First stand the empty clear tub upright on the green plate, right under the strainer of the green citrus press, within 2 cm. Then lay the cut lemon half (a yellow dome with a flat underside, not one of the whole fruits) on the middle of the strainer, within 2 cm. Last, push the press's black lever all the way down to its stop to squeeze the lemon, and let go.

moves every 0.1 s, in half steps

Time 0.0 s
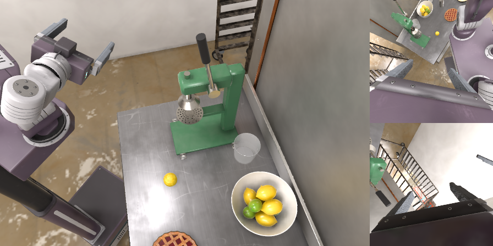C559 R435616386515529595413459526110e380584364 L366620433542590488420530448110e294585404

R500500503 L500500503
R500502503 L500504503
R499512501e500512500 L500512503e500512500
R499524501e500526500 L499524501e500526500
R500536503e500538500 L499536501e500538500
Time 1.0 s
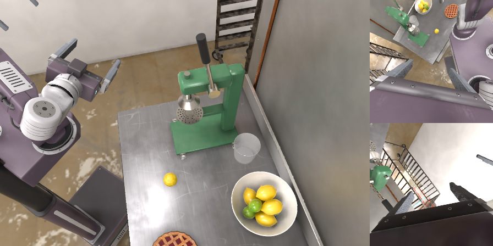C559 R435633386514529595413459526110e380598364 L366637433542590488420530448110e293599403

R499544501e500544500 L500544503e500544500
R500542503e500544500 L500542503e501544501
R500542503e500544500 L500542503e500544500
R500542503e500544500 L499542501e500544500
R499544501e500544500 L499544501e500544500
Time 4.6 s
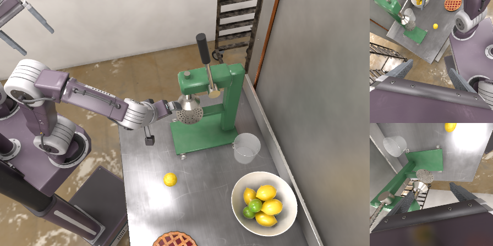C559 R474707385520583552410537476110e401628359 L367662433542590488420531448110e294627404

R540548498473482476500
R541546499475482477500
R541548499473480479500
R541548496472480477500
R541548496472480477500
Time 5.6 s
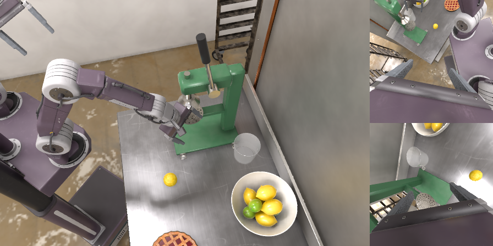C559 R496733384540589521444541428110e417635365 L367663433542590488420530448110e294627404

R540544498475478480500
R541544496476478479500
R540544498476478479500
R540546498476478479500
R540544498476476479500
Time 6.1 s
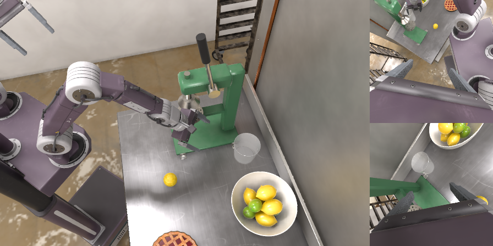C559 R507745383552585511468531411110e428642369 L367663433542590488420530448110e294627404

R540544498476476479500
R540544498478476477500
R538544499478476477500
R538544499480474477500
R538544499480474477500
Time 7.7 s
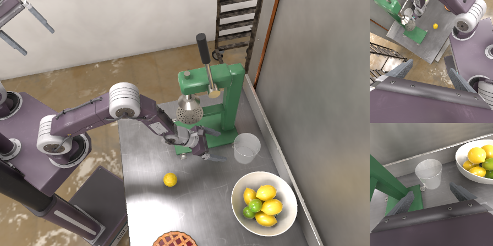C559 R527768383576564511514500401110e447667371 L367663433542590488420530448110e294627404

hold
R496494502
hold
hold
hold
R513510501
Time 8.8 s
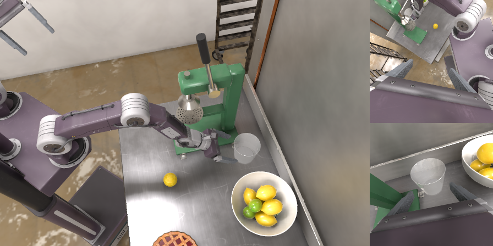C559 R541779385576565511514500401110e452683372 L367663433542590488420530448110e294627404

R564554509
R556546510501500499500
R541536508
R529524504
R513510501
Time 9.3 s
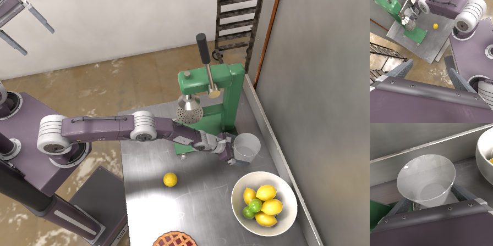C559 R555790387575565511514500401110e453707372 L367663433542590488420530448110e294627404

hold
R499498501
R499498501500500500485
hold
hold
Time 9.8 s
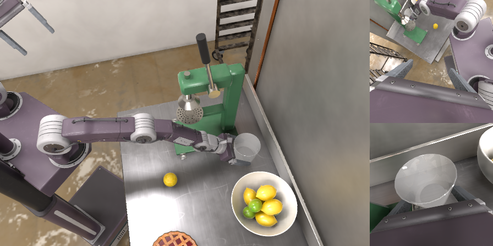C559 R555791387576565511514500401100e453708372 L367663433542590488420530448110e294627404

hold
R497494500
R497482500500500500495
R497468500
R497462500
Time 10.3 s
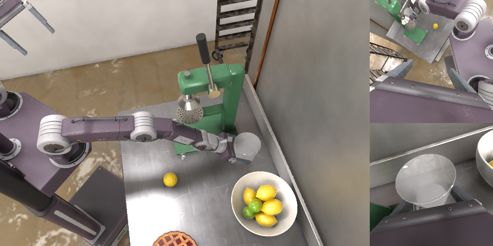C559 R555788387576565511514500401098e454705372 L367663433542590488420530448110e294627404

R497464500
R497476500
hold
hold
R499498501
hold
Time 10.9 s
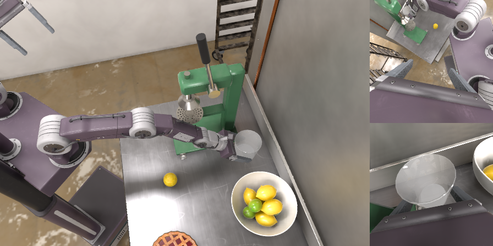C559 R555783387575565511514500401097e454700372 L367663433542590488420530448110e294627404

R489496501
R470492500
R449490500500502497500
R426492498500504500500
R409496496500506500500
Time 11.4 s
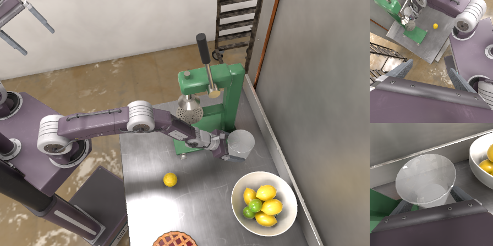C559 R546782387576564510513500401097e453689373 L367663433542590488420530448110e294627404

R396496496500508500500
R388498499499510501500
R384498501499512501500
R384500509500516500500
R386500522500518500500
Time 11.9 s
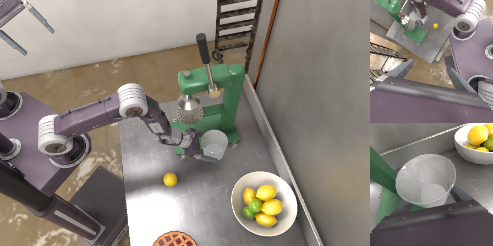C559 R517782387577564503504501400097e449677381 L367663433542590488420530448110e294627404

R395500540500520500500
R405500558497522500500
R423500576497520500500
R444498592500516500500
R467502588500512500500
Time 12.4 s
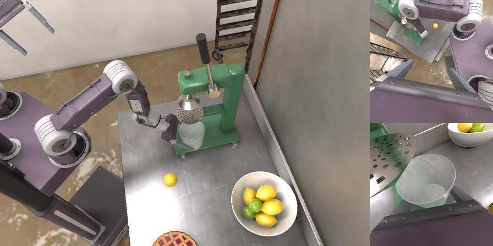C559 R495782403576564490487500401097e436675405 L367663433542590488420530448110e294627404

R488508570500508500500
R498518544501504501500
R501526520501502501500
R499522504
R500510500
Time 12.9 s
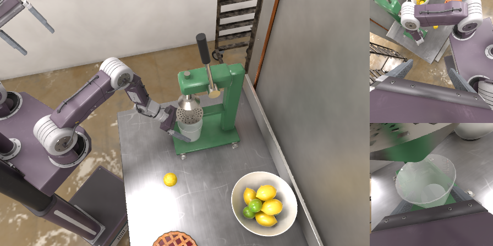C559 R494787414575564486482500402097e431681412 L367663434542590488420530448110e294627404

hold
hold
hold
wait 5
R499500499500500500513
hold
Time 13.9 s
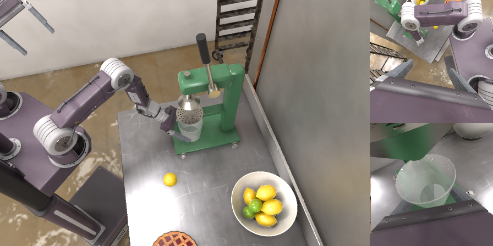C559 R494787414575564486482500402097e432682412 L367663434542590488420530448110e294627404

hold
hold
hold
hold
R492490500
R479480503
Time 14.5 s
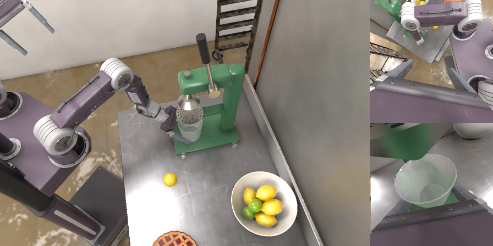C559 R494787414575565486482500402110e431681412 L367663433542590488420530448110e294627404

R463468505
R449456508
R440446510
R433442509
R438452503500504500500
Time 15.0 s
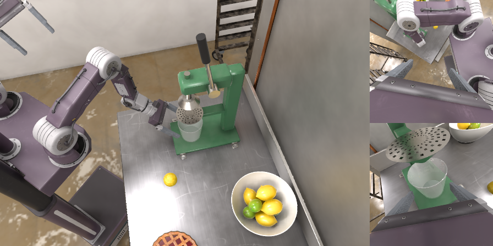C559 R480775416575565487483500402110e422669415 L367663434542590488420530448110e294627404

R451470488499506501500
R461492462497510506493
R461508430495516512500
R464516406495524512487
R473516395499532510500
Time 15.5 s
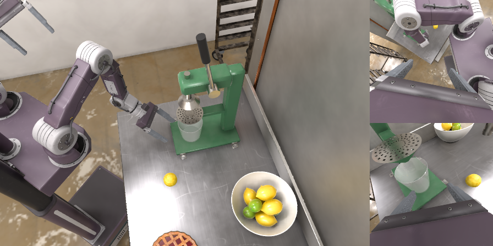C559 R469774404569568477471497404097e418664414 L367663434542590488420530448110e294627404

R484514395502536507495
R493512400502538504500
R498510404501540501496
R499508405503540500500
R501506406501538499500
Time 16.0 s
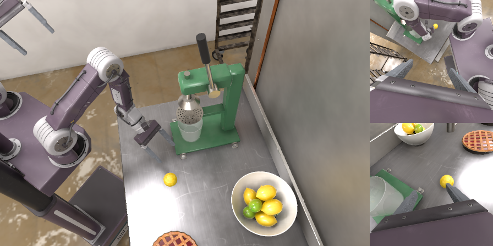C559 R467777378555572458441498419088e429665406 L367663433542590488420530448110e294627404

R499506408500538497500
R497506422501534496500
R498504445501524496500
R500500467500514497500
R499498486
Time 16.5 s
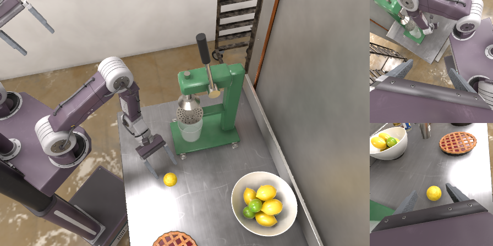C559 R467779360545571446423500437088e437666398 L367663433542590488420530448110e294627404

hold
hold
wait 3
R499500501
hold
hold
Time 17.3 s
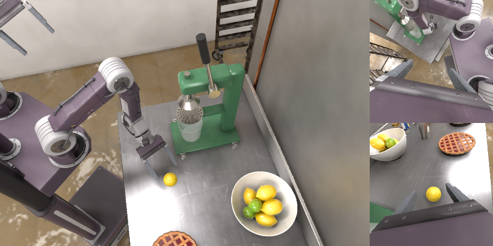C559 R467779360545571445422500437088e437667398 L367663433542590488420530448110e294627404

hold
R501514496
R505534491500500500497
R512556484
R515568481
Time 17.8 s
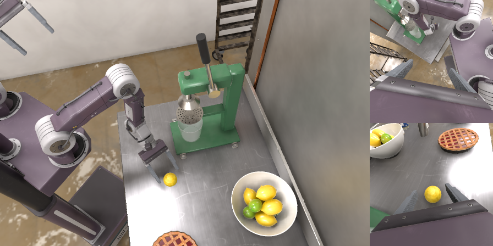C559 R469787357544571445422500437085e441674397 L367663433542590488420530448110e294627404

R509560487
R504540493
R500518497
R497504500
hold
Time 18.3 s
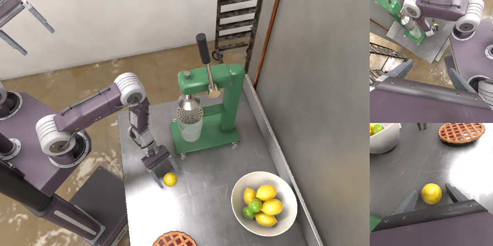C559 R470795356545571445422500437085e444683396 L367663433542590488420530448110e294627404

R499498501500500500464
hold
hold
hold
hold
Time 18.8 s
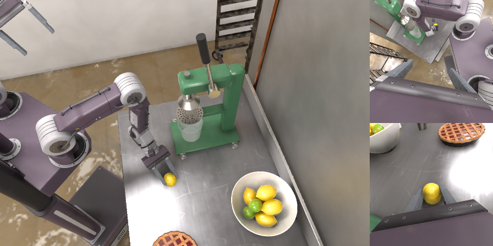C559 R470795356544571445422500437049e444683396 L367663433542590488420530448110e294627404

hold
R499496499
R499486499
R499470501
R497448500
R497432500
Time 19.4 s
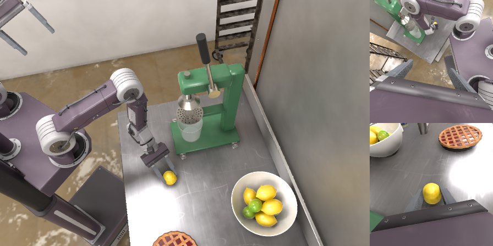C559 R470787356545571445423500437049e443677395 L367663433542590488420530448110e294627404

R499440499
R499460499
R499480499
hold
hold
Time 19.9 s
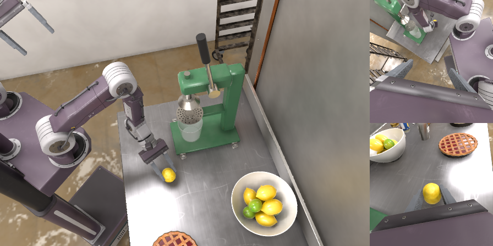C559 R470780356544571445422500437049e440668394 L367663433542590488420530448110e294627404

hold
R499498501
R498492509500496500500
R500480521499490499500
R499464543499482499500
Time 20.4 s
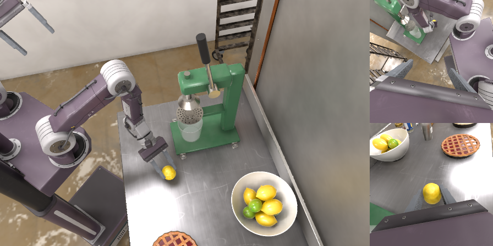C559 R471777359547570447426500433049e439667395 L367663433542590488420530448110e294627404

R499448564499472499500
R499438579499464499500
R499434582498462496500
R497434581498462496500
R497434581497462497500
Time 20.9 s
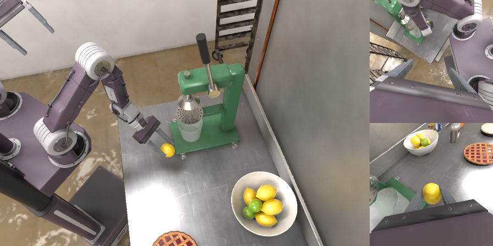C559 R470761379563568464451500413049e424653400 L367663433542590488420530448110e294627404

R497436581499462499500
R496438580500462497500
R496438580500462497500
R496440582500462497500
R499444582500462497500
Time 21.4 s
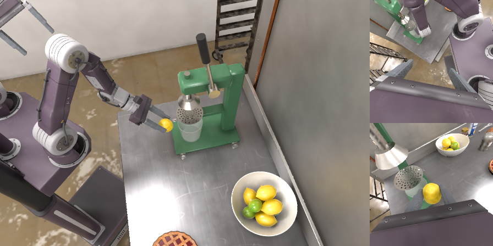C559 R469745401573567487483500401049e409640395 L367663433542590488420530448110e294627404

R504448579500464497500
R513460566500470497500
R525478544500480497500
R545496524501490499500
R570510512
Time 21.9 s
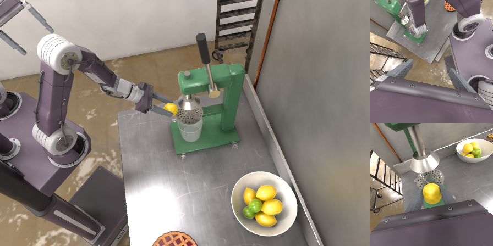C559 R477739414576566502502500400049e407637391 L366663433542590488420530448110e294627404

R584516505
R585518501
R569518500
R543518501
R520512499
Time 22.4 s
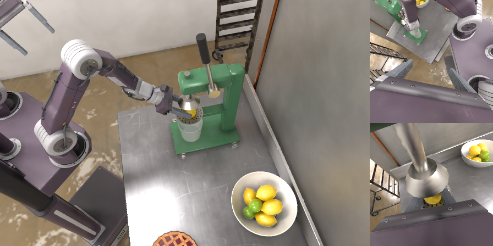C559 R494744414575566502502500400049e419643393 L367663433542590488420530448110e294627404

R506504500
hold
hold
hold
R499498499500500500535
hold
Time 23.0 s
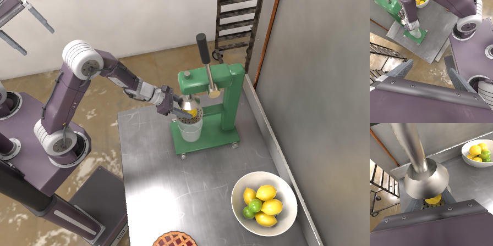C559 R495745414576566502502500400049e420644393 L367663433542590488420530448110e294627404

hold
hold
R499500501
hold
R496498499
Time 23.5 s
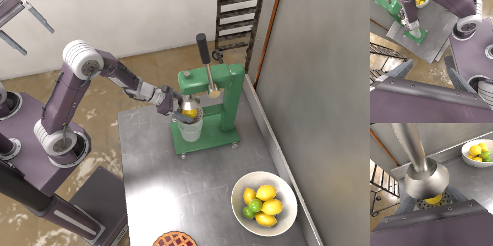C559 R495745414575566502502500400084e420644393 L367663433542590488420530448110e294627404

R480492498
R463486499
R439476499
R425466497500500500496
R419456497
